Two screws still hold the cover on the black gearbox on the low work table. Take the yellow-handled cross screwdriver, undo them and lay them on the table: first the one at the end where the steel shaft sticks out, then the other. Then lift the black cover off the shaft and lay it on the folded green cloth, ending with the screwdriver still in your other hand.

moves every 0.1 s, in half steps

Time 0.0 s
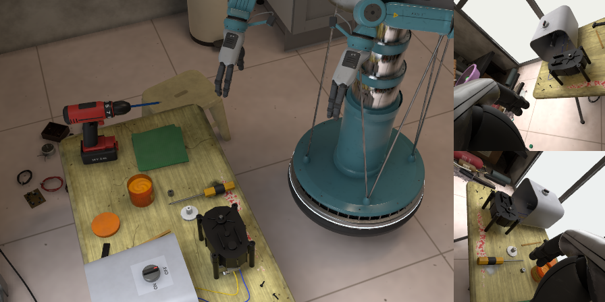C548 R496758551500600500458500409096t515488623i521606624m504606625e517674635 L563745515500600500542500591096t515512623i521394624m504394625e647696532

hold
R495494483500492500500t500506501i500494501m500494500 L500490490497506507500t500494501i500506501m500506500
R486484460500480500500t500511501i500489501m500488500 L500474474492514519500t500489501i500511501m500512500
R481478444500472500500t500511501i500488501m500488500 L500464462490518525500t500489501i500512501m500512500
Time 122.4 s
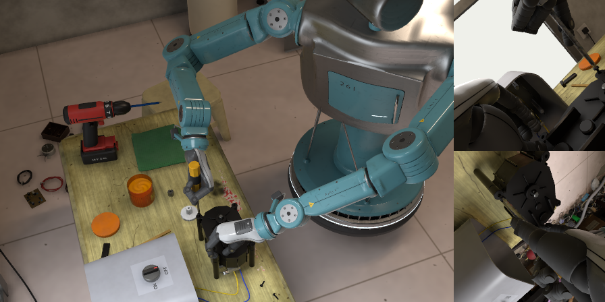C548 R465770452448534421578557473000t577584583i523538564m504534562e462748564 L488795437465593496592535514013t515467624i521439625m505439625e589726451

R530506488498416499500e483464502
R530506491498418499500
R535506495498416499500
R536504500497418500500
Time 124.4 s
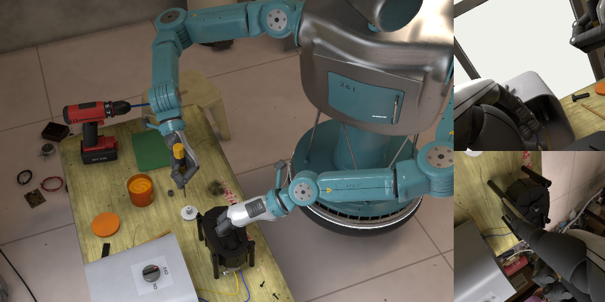C548 R458764461463533413581557487000t577584583i523538564m504534562e458732574 L493778444461590517584527546014t515468624i521439625m505439625e603725441

R458500533500538500500 L513482518526480503500
R458500533501538498500 L515480517526480503500
R464500532501536498500 L515482517526482503500
R477500522500524500500 L510490510517488501500
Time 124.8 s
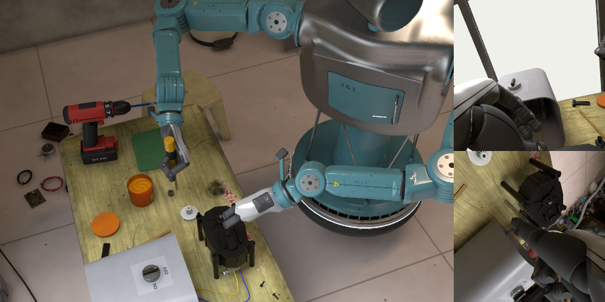C548 R449764468442533426575557466000t577584583i523538564m504534562e458724580 L496774448456585528576519562014t515468624i521439625m505439625e608729440

hold
hold
hold
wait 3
R502498501
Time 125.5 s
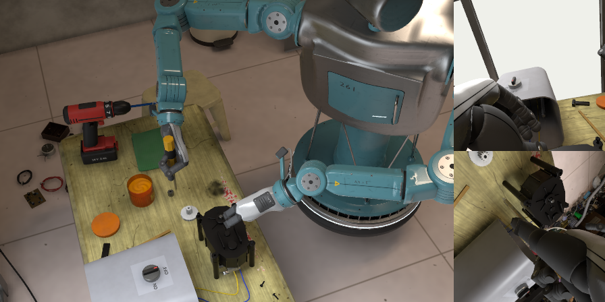C548 R448764469441533427575557465000t577584583i523538564m504534562e458722581 L496774448456585529576518563014t515468624i521439625m505439625e608730440

hold
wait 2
Lt500501501i500498501m500501499
Lt499510502i499487503m500507494
Lt499526503i497473503m501518476
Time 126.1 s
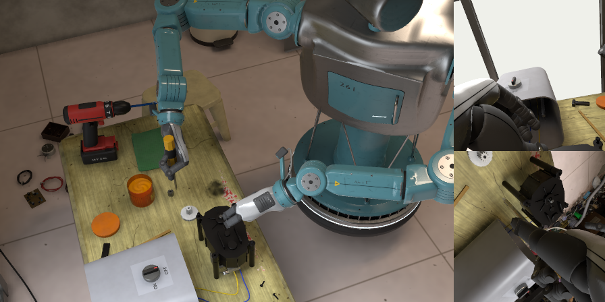C548 R449764469441533427575557465000t577584583i523538564m504534562e458722581 L496774448456585529576518562020t515473626i521431628m505444622e608730440

Lt500537499i496462498m501515461
Lt501532497i495468495m501508461
Lt501522496m501502475
hold
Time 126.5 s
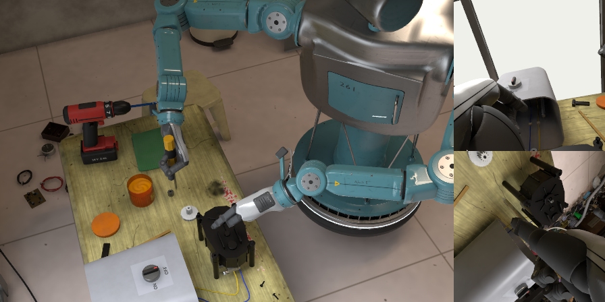C548 R449764469441533427575557465000t577584583i523538564m504534562e458722581 L496774448456585529576518562068t515509624i516395624m506457579e608730440

Lm500500495
Lm500499497
hold
Lt500499500i500505501
L492504507503498500500t500494501i500512502
L481512518507494501500t500489501i500516501
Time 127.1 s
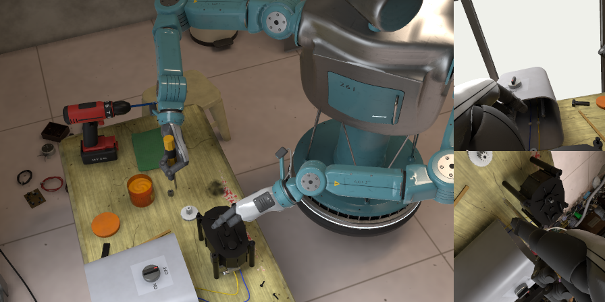C548 R449764469441533427575557465000t577584583i523538564m504534562e458722581 L496774449456585529576518563067t515510623i515400625m506456575e607730440

L474518523512490502500t500485501i500514501
L471518523514490501500t500487500i500512500
L472516521512490502500t500488500i500512500
R500500500 L474518523512490502500t500487500i500511500e474516523
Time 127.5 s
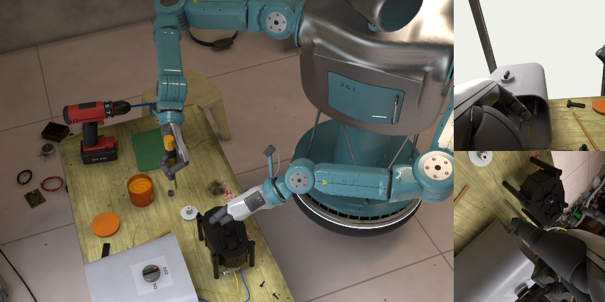C548 R449764469441533427575557465000t577584583i523538564m504534562e458722581 L490778454453582533571512569042t515494624i515417625m506456575e602735444

L474518523512490502500t500487500i500512500
L474518523512492502500t500489500i500512500
L472518521512490502500t500491500i500512500
L472518521512490502500t500491500i500506500
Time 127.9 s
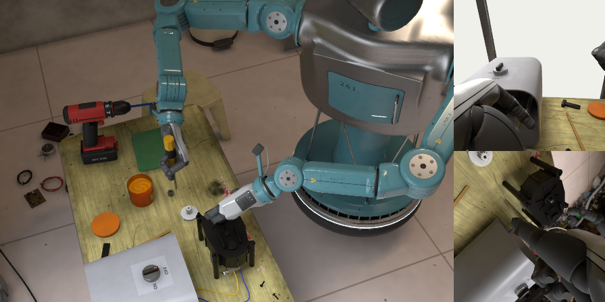C548 R449764469440533427575557465000t577584583i523538564m504534562e458722581 L484782458450578537566507575021t515480624i515432626m506457575e596739450

L474518523512492502500t500490500i500504500
L475520521510492500500t500498499i500505499m500500499
L478520518507494501500t500501500i500501500
L482518513504496501500t500501500i500501500
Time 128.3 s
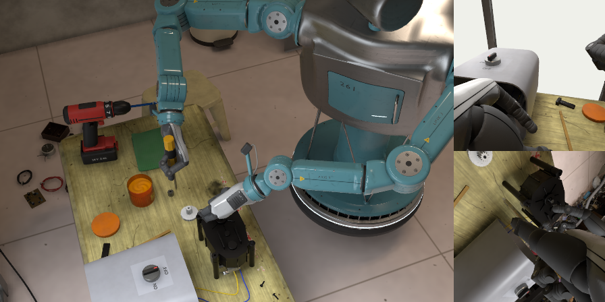C548 R449764469441533427575557465000t577584583i523538564m504534562e458722581 L478786463447575540562501579013t515474624i516437625m506457574e591743456

L487516510t500495499i500503499
L490516510502498501500t500497500i499500500
L489516507i500501500
L489516507t500502501i500498501
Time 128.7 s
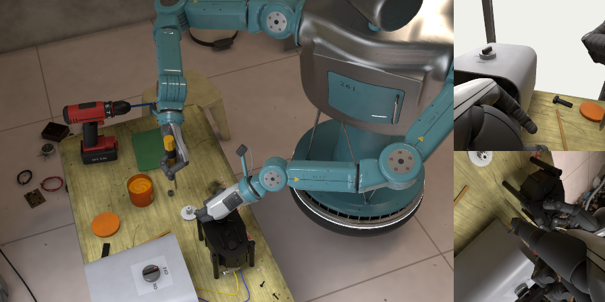C548 R449764469441533427575557465000t577584583i523538564m504534562e458722581 L476789465446574540560500580010t515472624i515437625m506457574e589744460

L489518507t500499500
L491516508
L493512505t500498500
hold
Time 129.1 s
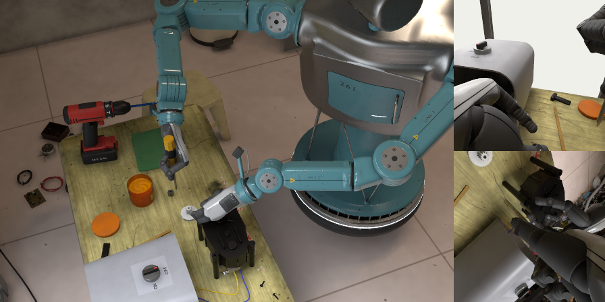C548 R449764469441533427575557465000t577584583i523538564m504534562e458722581 L474792466446574540560500580010t515471624i516436626m506457574e586746463

hold
hold
L501508498
L501516498e497500500
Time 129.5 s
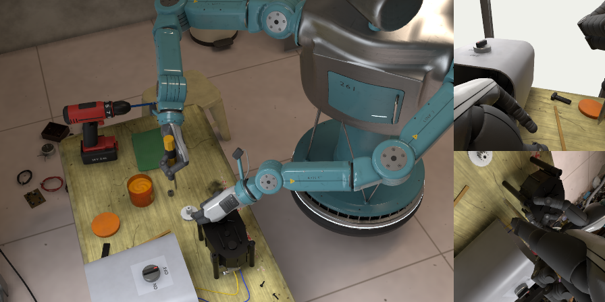C548 R449764469441533427575557465000t577584583i523538564m504534562e458722581 L474794466446574540560500580010t515471624i516436626m506457574e586746463

L501520498
L501516498
L500510500
L500504500
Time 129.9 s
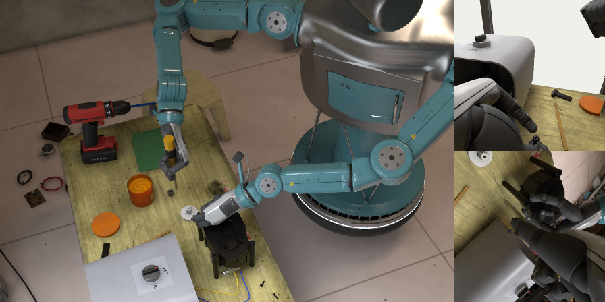C548 R449764469441533427575557465000t577584583i523538564m504534562e458722581 L474797466446574540560500580010t515471624i516436626m506457574e586746464

hold
hold
Lt500495500i500507500
hold
Lt500495500i501507500
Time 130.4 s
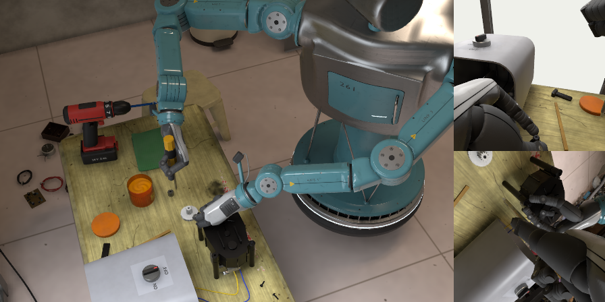C548 R449764469441533427575557465000t577584583i523538564m504534562e458722581 L474797466446574540560500580003t515467624i516442626m506457574e586747464

Lt500495500i501507499
Lt500496500i501507499
Lt500495500i500502499
Lt500499499i501504499
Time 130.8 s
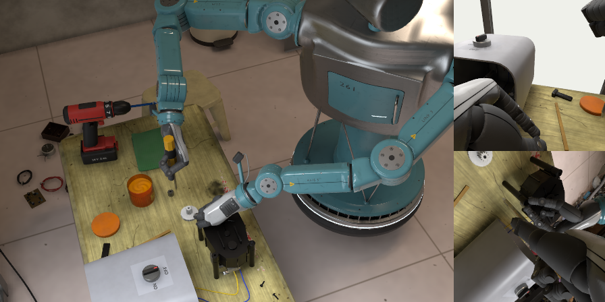C548 R449764469441533427575557465000t577584583i523538564m504534562e458722581 L474797466446574540560500580000t515464625i516444626m506457574e586746464

Lt500495498i501507497m500500499
Lt500494497i501509497m500500497
Lt500494498
Lm500500497
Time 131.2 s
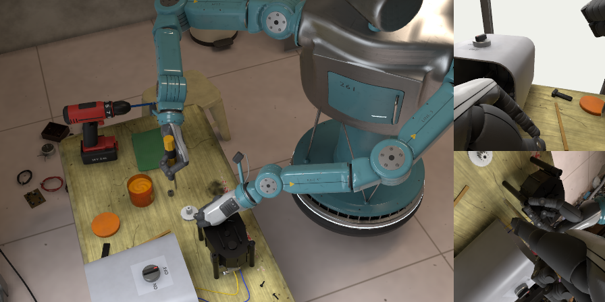C548 R449764469441533427575557465000t577584583i523538564m504534562e458722581 L474797466446574540560500580000t515463624i516445626m506456571e586746464

Lm500500497
Lm500500497
Lm500500497
hold
L500498500m500500497
L500492500
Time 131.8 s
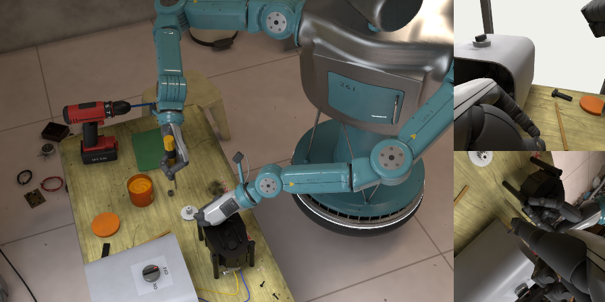C548 R449764469441533427575557465000t577584583i523538564m504534562e458722581 L474796466446574540560500580000t515463624i516445626m506456566e586746464

L500488500
L500484500
L500482500
L500482500
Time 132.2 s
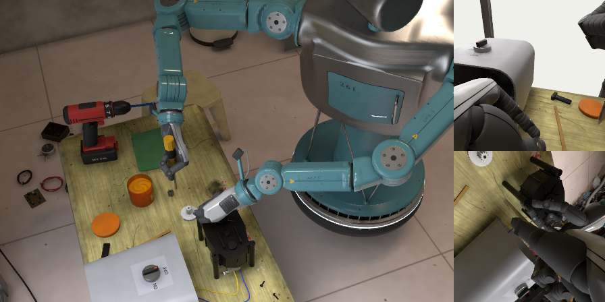C548 R449764469441533427575557465000t577584583i523538564m504534562e458722581 L474793466446574540560500580000t515464624i516445626m506456565e586745463

L500482500
L500482500
L500486500
hold
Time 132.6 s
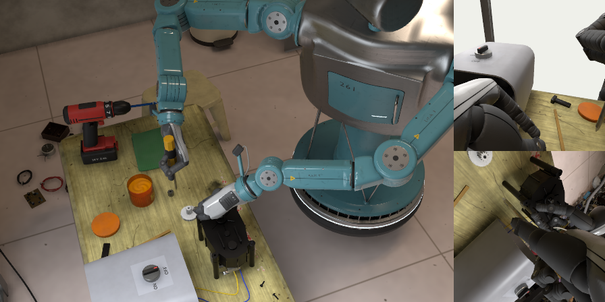C548 R449764469441533427575557465000t577584583i523538564m504534562e458722581 L474790466446574540560500580000t515464624i516445626m506456565e587744461

L500498500
hold
hold
L505476509494506498500
L509456518490510497500t502494498i501507498m500499499
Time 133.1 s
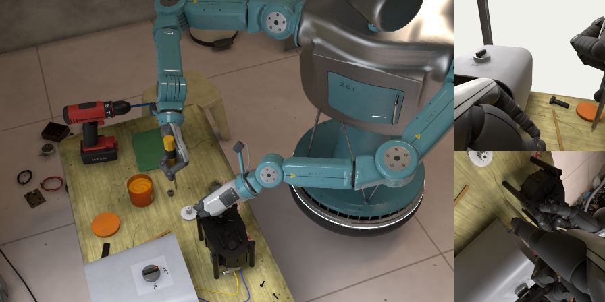C548 R449764469441533427575557465000t577584583i523538564m504534562e458722581 L475786467448576540563502578000t515464624i516445626m506456565e587743460

L512464523481518498500
L513488526475524496500e503476484
L514498527473526496500e502480488
L516500528473526496500e505496494
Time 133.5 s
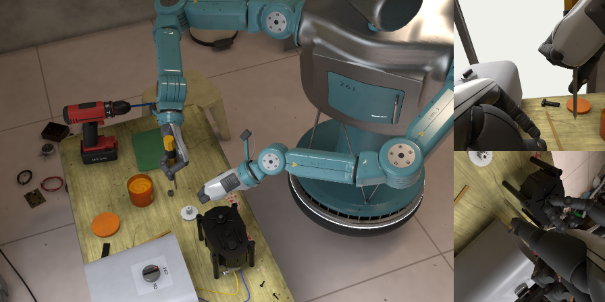C548 R449764469441533427575557465000t577584583i523538564m504534562e458722581 L478784472456584533575513565000t516464624i516445626m506455564e588739457

L516500528473526496500e504498495
L516502528474526494500e503500497
L514500527471526495500e501502498
L516502528473526496500e502506501
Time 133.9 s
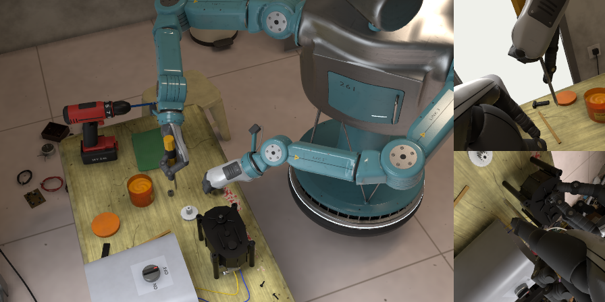C548 R449764469441533427575557465000t577584583i523538564m504534562e458722581 L481784478465591522586522546000t516464624i516445626m506455564e589739456

L515500530474526494500e502506501
L515500530474526494500e500506503
L515504530473526496500e500506503
L514506527473526496500e499500502
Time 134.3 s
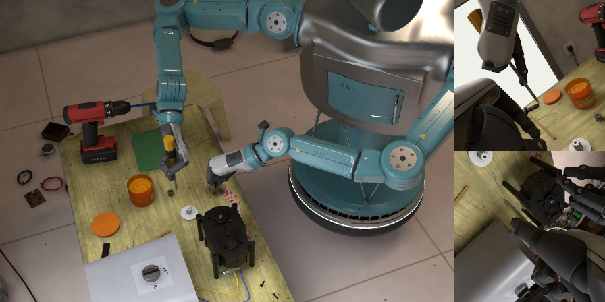C548 R449764469441533427575557465000t577584583i523538564m504534562e458722581 L485785484471595509594526524000t516464624i516445626m506455564e589740456

L512516523473526496500e498508506
L509528518473526496500e500522513
L509538515473526496500e502534520
L507540513473524496500e501532521
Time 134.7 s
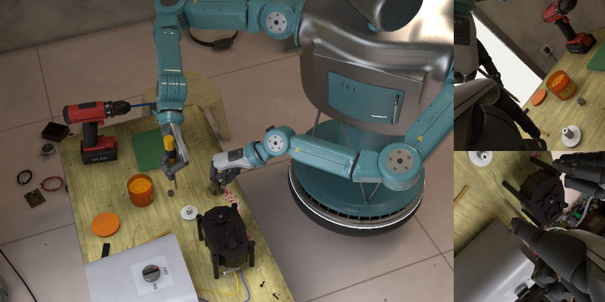C548 R449764469441533427575557465000t577584583i523538564m504534562e458722581 L487791487475597495597525500000t516464624i516445626m506455564e589744459

L507542513473524496500e501526518
L507542513473526496500e501526518
L508542512473526496500t499493499e502530522
L509542515473526496500e503532525
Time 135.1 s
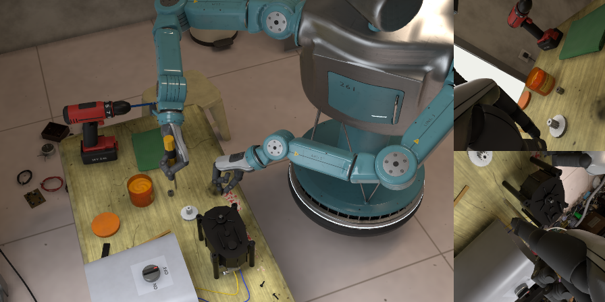C548 R449764469441533427575557465000t577584583i523538564m504534562e458722581 L489800489476595479595519477000t515464624i516446626m506455564e589751463

L509542515473526496500e504532527
L508546512473524496500e503532528
L505560509477520497500e503532531
L505572507484514497500t502493498e505536538
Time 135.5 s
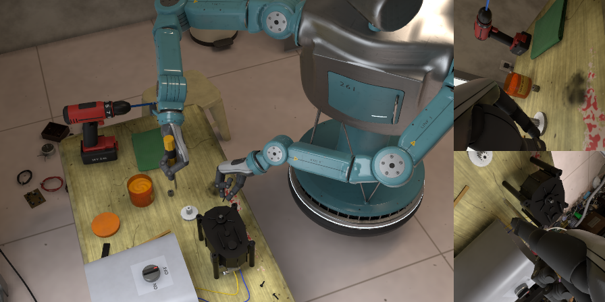C548 R449764469441533427575557465000t577584583i523538564m504534562e458722581 L490812491474591467590511459000t515464625i516446626m506455564e590757469

L505570504e505532535
L503558503498502499500e502522530
L500542500e499512520
L500526500e498506512
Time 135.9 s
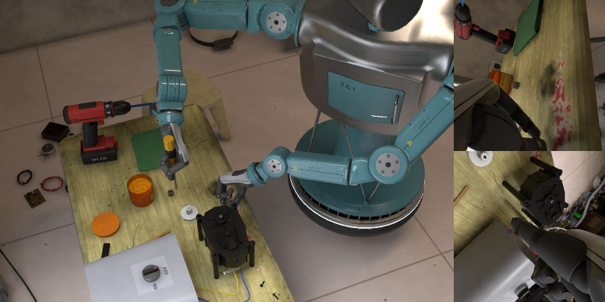C548 R449764469441533427575557465000t577584583i523538564m504534562e458722581 L490823491474590466590509457000t516464625i516445626m506455564e591762476

L500512500
hold
hold
Lt501495498i501505498
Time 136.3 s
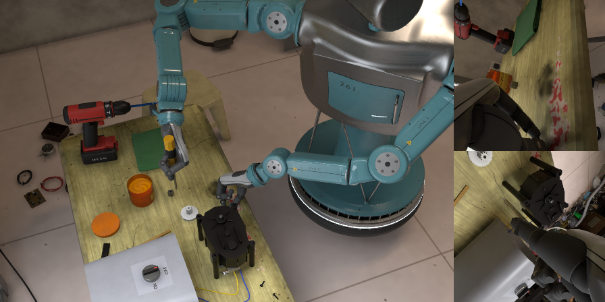C548 R449764469441533427575557465000t577584583i523538564m504534562e458722581 L490823491474590466590509457000t515464625i516445626m506455564e590763476

Lt500498499i500502499
Lt500501500i500499500
Lt500501500i500499500
Lt501502500i500498500
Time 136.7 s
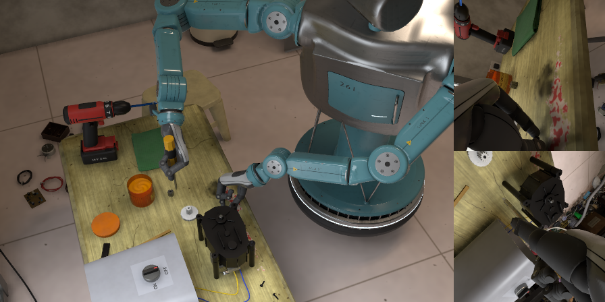C548 R449764469441533427575557465000t577584583i523538564m504534562e458722581 L490823491474590466590509457000t515464624i516444626m506455564e590763476

Lt501503500i500498500
Lt500507500i499493499m500500502
Lt501513500i499489499m500501505
Lt501514501i499491500m500500504
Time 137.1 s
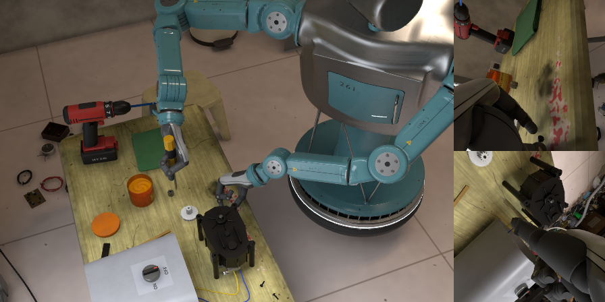C548 R449764469441533427575557465000t577584583i523538564m504534562e458722581 L490824491474590466590509457010t514470624i515436625m506456568e590763476

Lt501513500m500501506
Lt502510500m500500505
L501502498m500501504
L501500498t503505501m500500502
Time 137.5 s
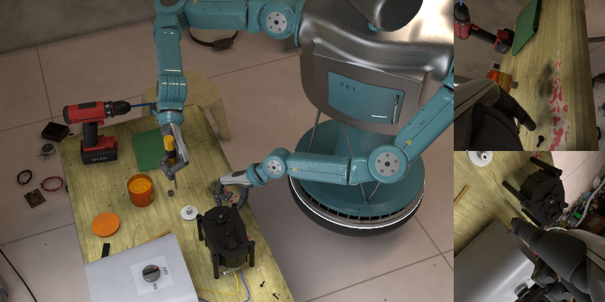C548 R449764469441533427575557465000t577584583i523538564m504534562e458722581 L490823491474590466590509457020t514479623i515432626m506457573e590763476

L503494500m500500501
L503486500t502501502m500500501
L503480500t501497501
L502480501t499493500
